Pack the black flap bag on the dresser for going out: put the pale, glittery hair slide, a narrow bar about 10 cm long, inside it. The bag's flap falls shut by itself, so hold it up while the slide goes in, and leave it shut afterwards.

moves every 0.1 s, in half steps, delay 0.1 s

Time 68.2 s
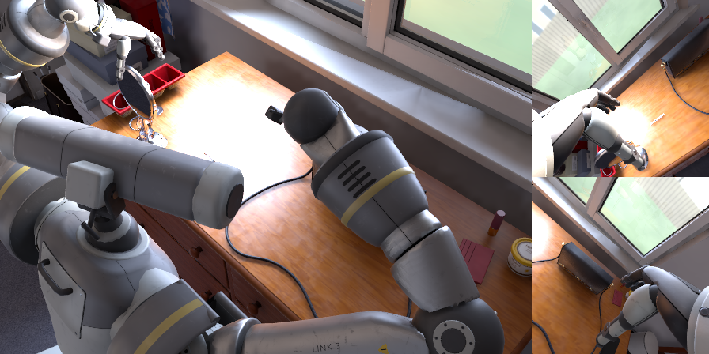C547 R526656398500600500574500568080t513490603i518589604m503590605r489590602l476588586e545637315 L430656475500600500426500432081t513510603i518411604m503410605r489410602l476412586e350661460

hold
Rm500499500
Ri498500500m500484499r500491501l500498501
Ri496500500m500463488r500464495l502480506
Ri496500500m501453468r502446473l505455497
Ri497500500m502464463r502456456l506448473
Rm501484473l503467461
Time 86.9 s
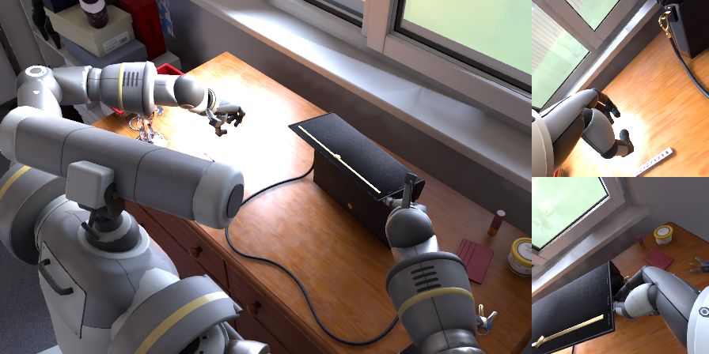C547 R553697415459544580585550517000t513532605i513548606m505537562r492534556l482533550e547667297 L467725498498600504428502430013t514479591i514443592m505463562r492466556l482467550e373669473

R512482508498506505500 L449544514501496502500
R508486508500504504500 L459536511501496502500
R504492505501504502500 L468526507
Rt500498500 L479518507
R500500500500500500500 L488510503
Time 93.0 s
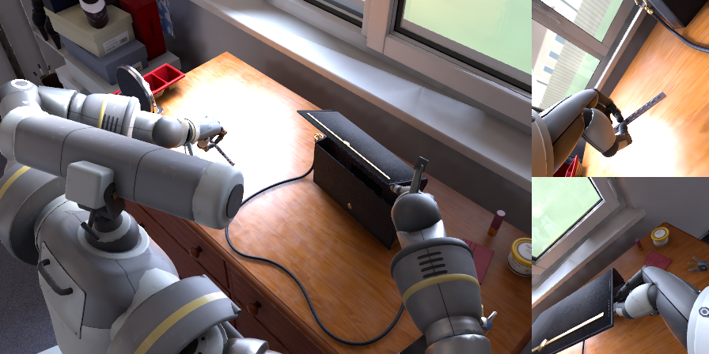C547 R556692417462542582583554511000t512531605i513548606m505537562r492534556l482533550e548665299 L459733497503593538424527440000t516471590i517455590m505463557r492465551l482466546e364673469

Rt501500499 L529460472535512496500t500494497l500500499
L531460471537510495500t501492496i501505498m500500499r500500499
L533460470537510495500e530504513
Rt501499500 L534460468535512496500t501490496i501507497m500500498r499500498l500499499e532502514
L536460467535512496500t501489495i501508496
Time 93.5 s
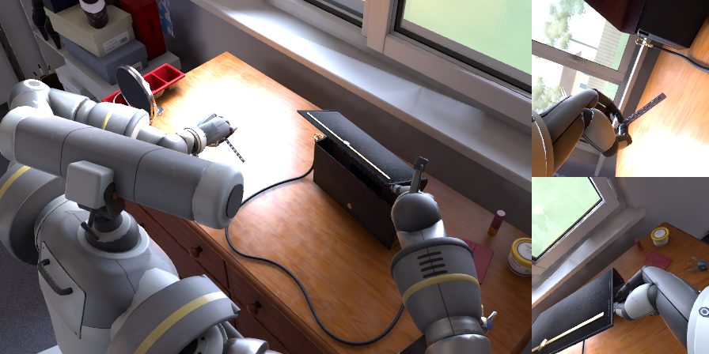C547 R556692417462542582583554511000t513532604i513548606m505537562r492534556l482533550e548665299 L468721490513574566421548461000t516471591i517456591m505463556r492465550l482467545e370675472

L536464467535512496500
L536464467535512496500t501487492m500499499r500499499l500499499
Rt501499501 L536464467535512496500
L538466466537512495500
L539468465537510495500m500500499r500499498l500500499e548508510
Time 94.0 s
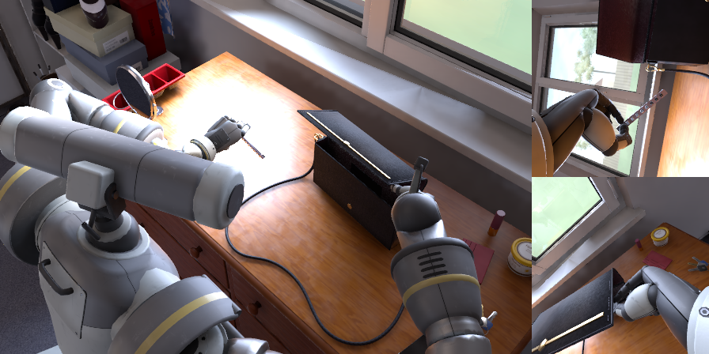C547 R556692417462542582583554511000t513531604i513548606m505537562r492534556l482533550e548665299 L478709481524548584420560489000t516471592i516457590m505462554r491464549l481465544e380678475

L539468465535510496500e548506510
L538468466535512496500e544506507
Rt500499500 L538474468535512496500e542508506
L538474468535512496500e541506504
L538476466535512496500e540506502
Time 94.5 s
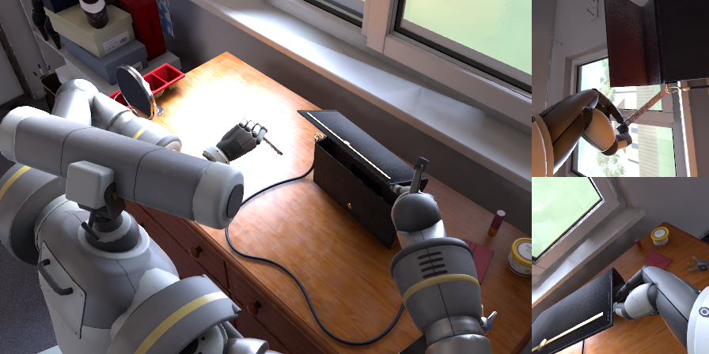C547 R556692417462542582583554511000t513531605i513548606m505537562r492534556l482533550e548665299 L489699472535516592424562518000t516472592i516457590m505462553r491463547l481465543e392680477

L538478468535512496500e540504502
L537482471535512496500e538502501
L537482471537512495500e537502499
Rt500500499 L535484470537512495500e535500500
L535488471534512494500t501486491i501506498m500500499e534498498
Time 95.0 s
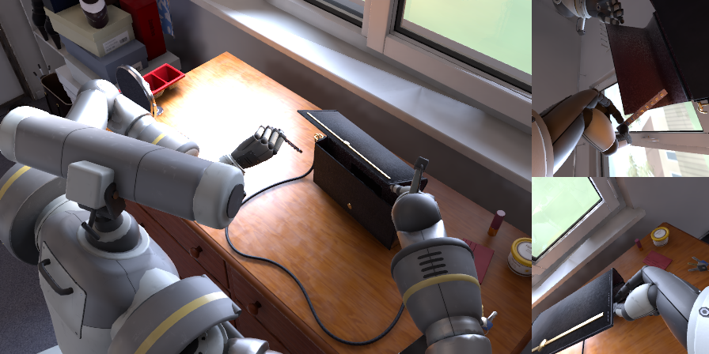C547 R556692417462542582583554511000t513530605i513548606m505537562r492534556l482533550e548665299 L500692463545483588430554547000t516472593i516458590m505462553r491463547l481465543e403681478

L534492474535512496500e532498499
L533494475533512496500e530496498
Rt501500501 L528498479531510495500e528498499
L525500482529510496500
Rt501501501 L520502487525508498500
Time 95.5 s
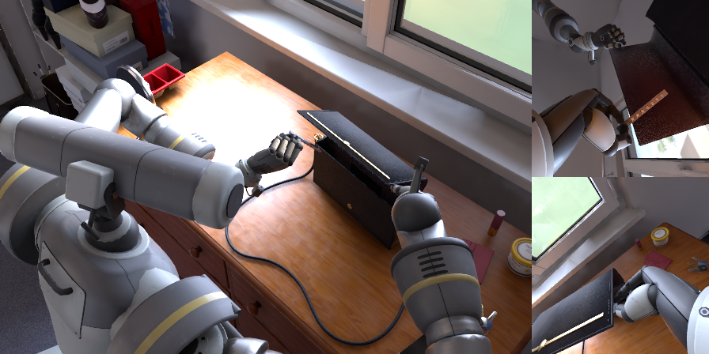C547 R556692417462542582583554511000t512531604i513548606m505537562r492534556l482533550e548665299 L509689456552455572439539569000t516472593i516457591m505463552r491463547l481465543e412680477

L518502490521506497500
L513504490514506498500t501486490
L508502494511504500500
L504500498506502499500
L502500499
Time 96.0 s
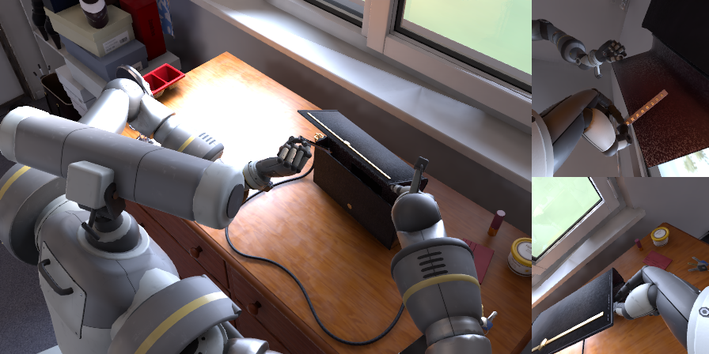C547 R556692417462542582583554511000t513532605i513548606m505537562r492534556l482533550e548665299 L513690452555442560444527578000t516472593i516457591m505463552r491463547l481465543e415680477

hold
Rt500499500
L501500502501500502500
L510502502502496510500
L520506506504490518500t501485489i501505499
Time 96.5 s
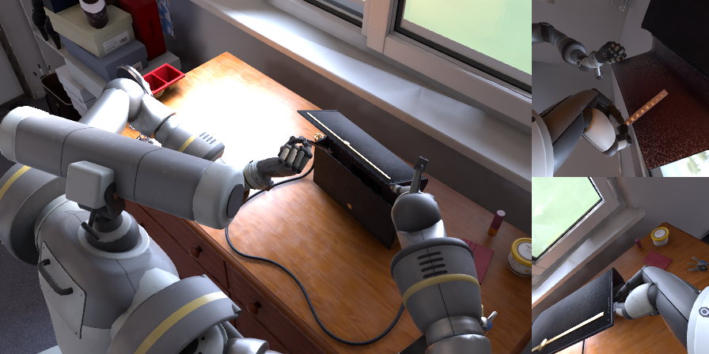C547 R556692417462542582583554511000t512531605i513548606m505537562r492534556l482533550e548665299 L513690452556441559444526579000t516472593i516457591m505463552r491463547l481465543e416680477

L528508509504486524500e511480500
L533510510505484531500
L538514512503484531500
Rt501499500 L542520516500488530500
L545528524493494529500i500507497
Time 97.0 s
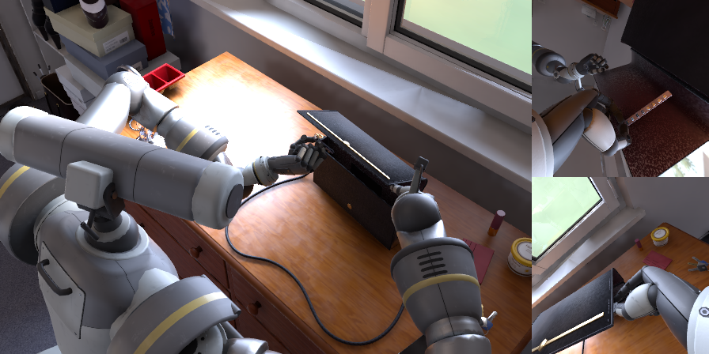C547 R556692417462542582583554511000t512531605i513548606m505537562r492534556l482533550e548665299 L521692455560453564430508571000t516471592i517456592m505463552r491463547l481465543e418675477

L544534525485498526500e524486496
L536534523481498526500e521482497
L530528519480500529500e513478499
Rt501500500 L522526516479500531500e506474499
L518522516479500531500e508470499
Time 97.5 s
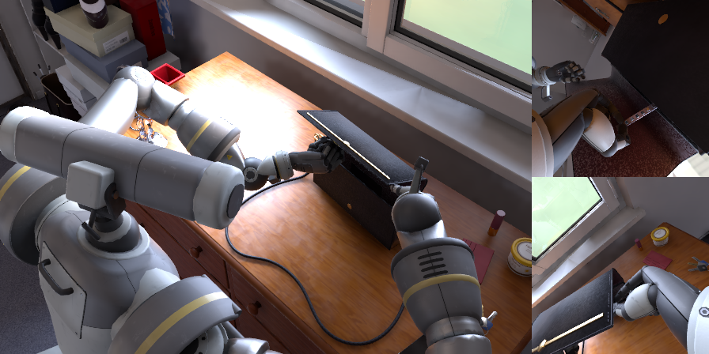C547 R556692417462542582583554511000t513531604i513548606m505537562r492534556l482533550e548665299 L532702461568478570428498569000t514470592i516455593m505463552r491463547l481465543e424671476

L516522512479500531500e509466496
L516522511478500529500e513464494
L515518509478500529500
L513520510480500529500
L512516508483500525500i502509495
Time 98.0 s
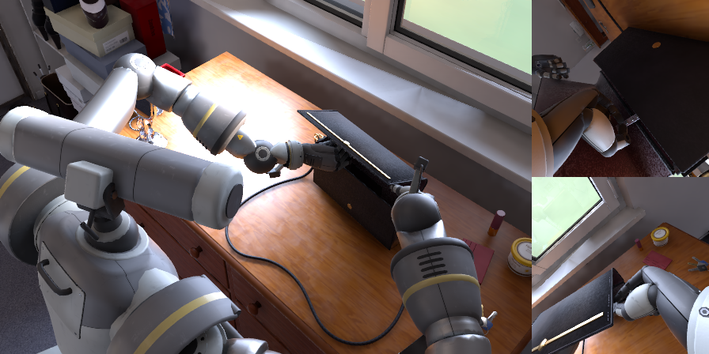C547 R556692417462542582583554511000t513531604i513548606m505537562r492534556l482533550e548665299 L537709464569512571429491570000t514470592i516455593m505463552r491463547l481465543e427662475

L510514507485500520500
L507508506489500514500
L504508505493500510500
L502504504496500506500
hold
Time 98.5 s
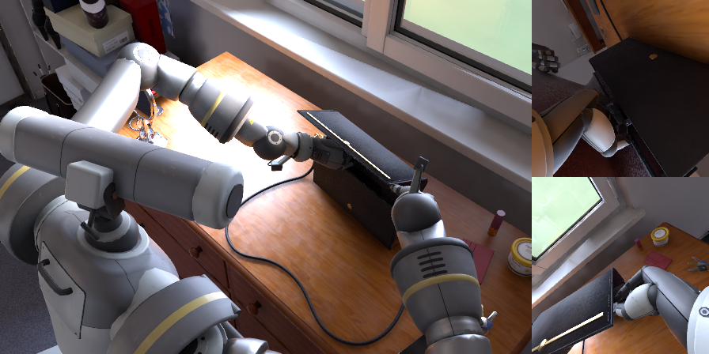C547 R556692417462542582583554511000t513531604i513548606m505537562r492534556l482533550e548665299 L539713466565532569431488571000t514470591i516455593m505463552r491463547l481465543e430655473

hold
hold
Lt501493496i501505498
Lt499500500i500501500
Rt500501500 Lt500501500i500499500
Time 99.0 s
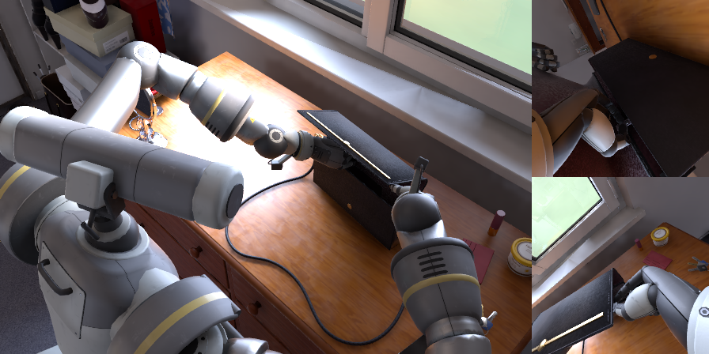C547 R556692417462542582583554511000t513531604i513548606m505537562r492534556l482533550e548665299 L539713466565533568431488571000t514470592i516455593m505463552r491463547l481465543e431655473

hold
Lt501501500i500498500
Lt500502500
Lt500505500i499495500
Lt500507500i499491499m500501505r500500503l500500502
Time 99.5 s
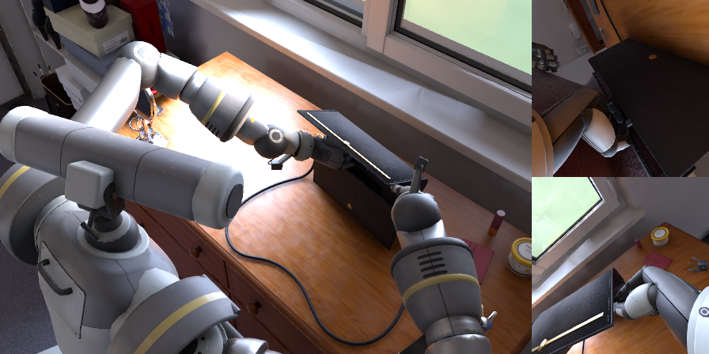C547 R556692417462542582583554511000t513532604i513548606m505537562r492534556l482533550e548665299 L539713466565533568431488571002t515472592i516453593m505463552r491463547l481465543e431655472

Rt500499500 Lt499509499i498489499m500501507r500502505l501502504
Lt499509499i499489499m500501507r500502506l501503504
Lt499510499i499489499m500500505r500501503l501501504
Lt499510501i499489500r500500502
Lt499509503i499490501m500500502r500500502l500500502
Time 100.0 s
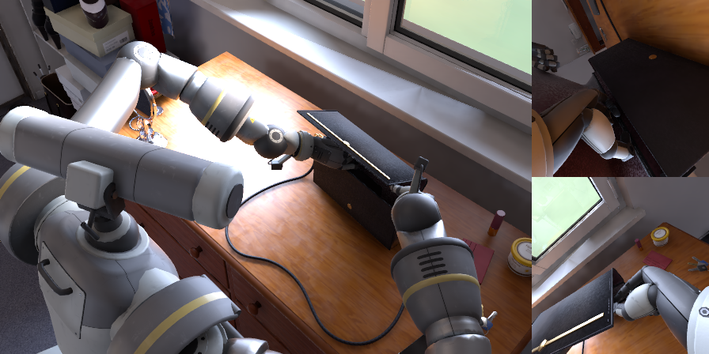C547 R556692417462542582583554511000t512531604i513548606m505537562r492534556l482533550e548665299 L539713466565533568431488571020t514484591i514439592m505464560r491465552l482467547e431655473

Lt499505501i499494501
Lt500502500l500500501
Lt500500499r500500501
hold
Lr500501501
Rt501500500 L491496495
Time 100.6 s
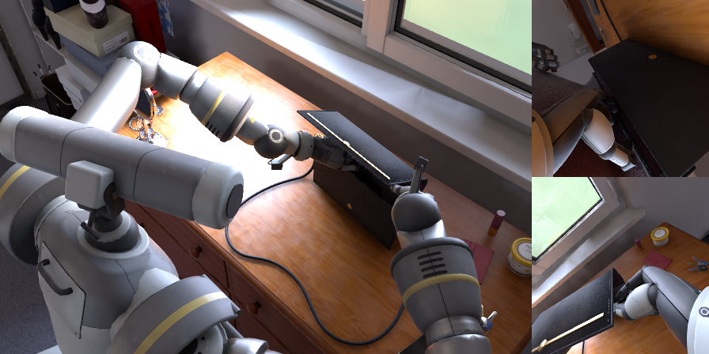C547 R556692417462542582583554511000t512531604i513548606m505537562r492534556l482533550e548665299 L539713466565533568431488571033t513492592i513430592m505464562r492465555l482467550e431655473

L476490484
L457484482
L438480483e454474509
L422480492e429482513
L413484505e408502519
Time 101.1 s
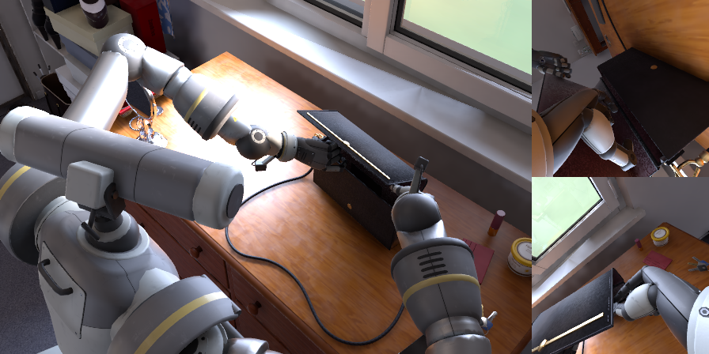C547 R556692417461542582583554511000t513531604i513548606m505537562r492534556l482533550e548665299 L528709462565533568431488571033t513492592i513430592m505464562r492466555l482467550e424651474

R496502500499498498500 L409486516e394516516
R491508495501496497500 L410490518e388520510
R484516489501492493500 L418490516e396520502
R476530484500486489500 L425492513e404524496
R473542483501482487500t501499501 L437494515e415526491
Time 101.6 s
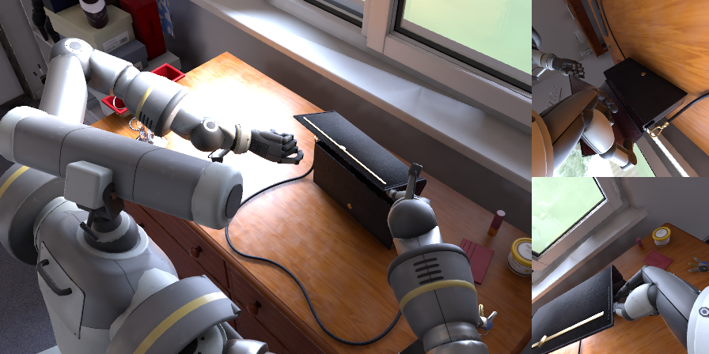C547 R553695415459544580585551515000t513532604i513548606m505537562r492534556l482533550e548666298 L504706466565533568431488571033t513492592i513430592m505464562r492466555l482467550e396654477

R471552484503478486500 L447494513e430520489
R474562485504476483500 L458494508e447512488
R481570491504476483500 L468496507e456510489
R488574497504476483500 L478496505e470508491
R495576502504474483500
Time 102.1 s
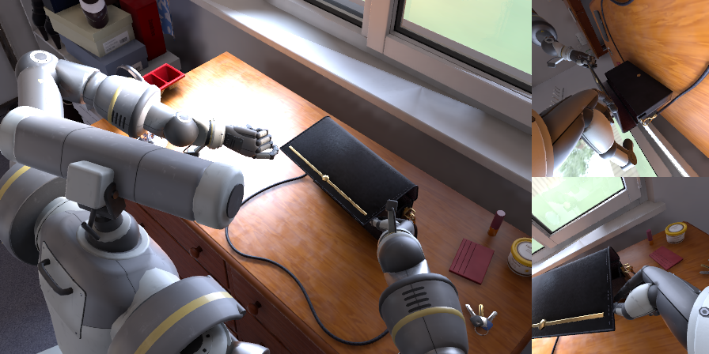C547 R546711411450549572586537535000t513531605i513548606m505537562r492534556l482533550e546671293 L492704469565533568431488571033t513492592i513430592m505464562r492466555l482467550e378659475

R506576508504476479500 L499502503
R512570512504480474500 L501500502
R515560513503488472500
R519552514503494472500t500500499
R521544513501500473500
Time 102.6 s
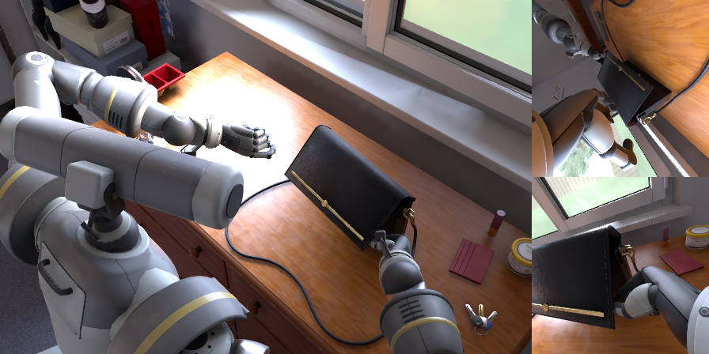C547 R549730414450558564584517551000t513531605i513548606m505537562r492534556l482533550e547678298 L491704469565533568431488571033t513492592i513430592m505464562r492466555l482467550e376660474

R518534512498508475500
R517524510497512477500t500498500
R517518508496512482500
R518516505496512486500
R517512504498514490500e500512511
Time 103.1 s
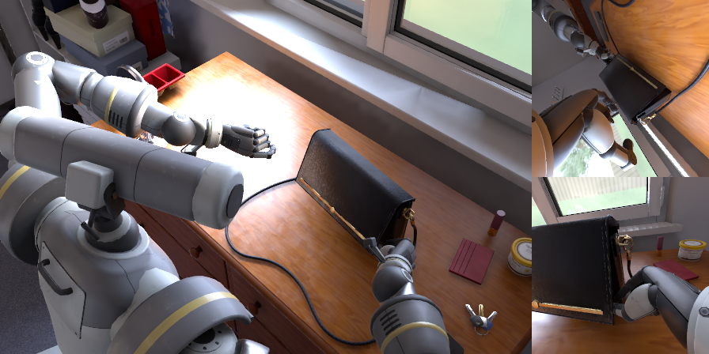C547 R555738416468568565589500545000t513531604i513548606m505537562r492534556l482533550e546688301 L491704469565533568431488571033t513492592i513430592m505464562r492466555l482467550e376660474

R517510504498512495500t500499501e500506509
R520508500498508496500
R519502489
R517492473
R514482468t500501500
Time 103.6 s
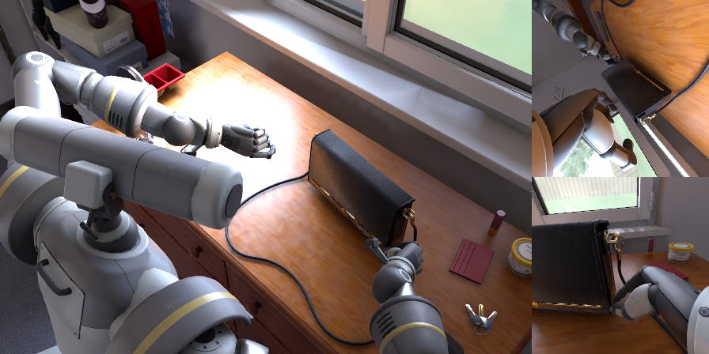C547 R560740415475570567592496538000t512530605i513548605m505537562r492534556l482533550e545690302 L491704469565533568431488571033t513492592i513430592m505464562r492466555l482467550e376659474

R510476474
R506482484
R502492495
hold
hold
R501482488t500499500i500501500
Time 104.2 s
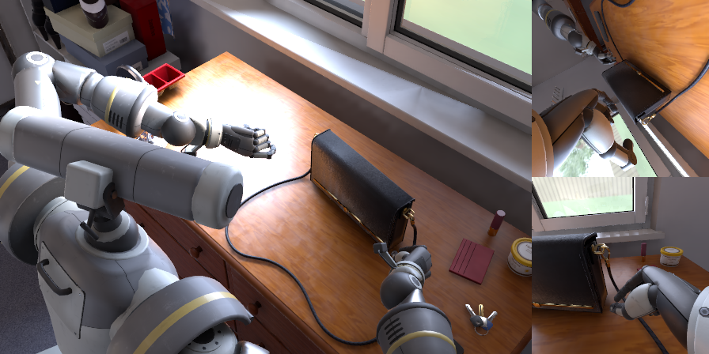C547 R562736410475570567592496538000t513531605i513548606m505537562r492534556l482533550e545686296 L492704469565533568431488571033t513492592i513430592m505464562r492466555l482467550e376660474

R506462478t500495500i499505500
R507446466t500492500i499508500
R507436462t500489500i499511500
R509434461t500488500i500511500
R508438464t500489500i500511500
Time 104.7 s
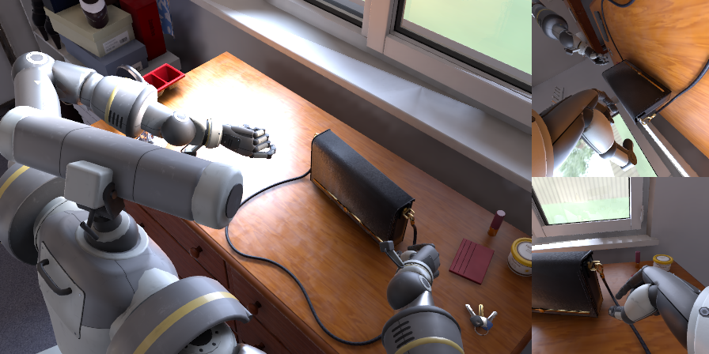C547 R563725404476570567592496538009t512524605i513555605m505537562r492534556l482533550e543679289 L491704469565533568431488571033t513492592i513430592m505464562r492466555l482467550e376659474

R508446468
R506454473
R504466479
R504474485
R503486492
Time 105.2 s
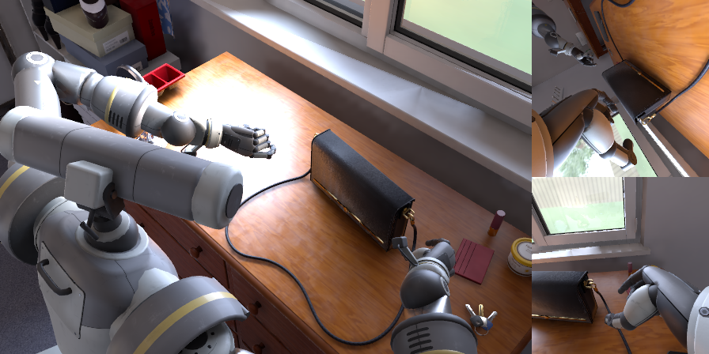C547 R565711396475570567592496538025t512513605i513566605m505537562r492534556l482533550e539672280 L491704469565533568431488571033t513492592i513430592m505464562r492466555l482467550e376660474

hold
hold
hold
hold
hold
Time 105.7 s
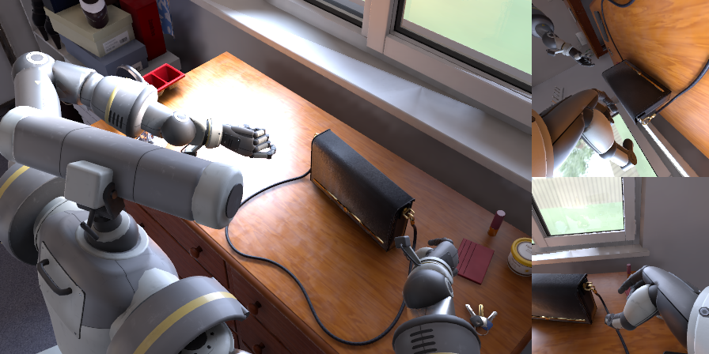C547 R565710395475570567592496538025t512513605i513566605m505537562r492534556l482533550e539672279 L491704469565533568431488571033t513492592i513430592m505464562r492466555l482467550e376659474

hold
hold
hold
hold
hold
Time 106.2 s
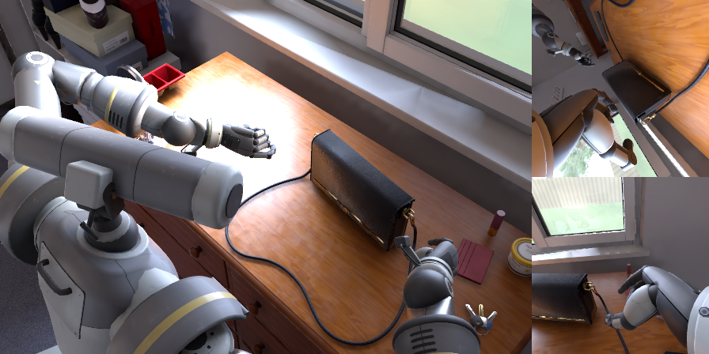C547 R565710395475570567592496538025t512513605i513566605m505537562r492534556l482533550e539672279 L491704469565533568431488571033t513492592i513430592m505464562r492466555l482467550e376659474

done
